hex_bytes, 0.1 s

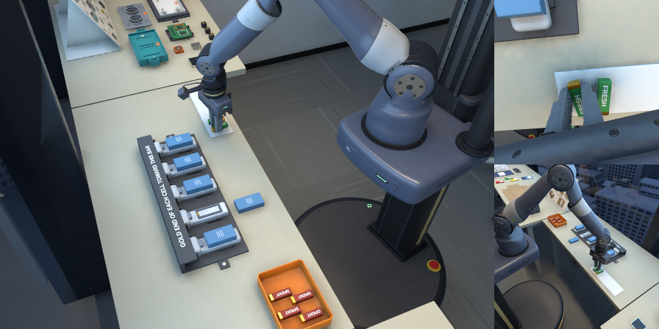R -85 911 1020, 1 100 0, -55 1 84, 15. Base. Camera 933, 0 73 69, 100 0 0

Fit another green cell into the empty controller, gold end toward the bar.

8008007A8800800800E89800800800
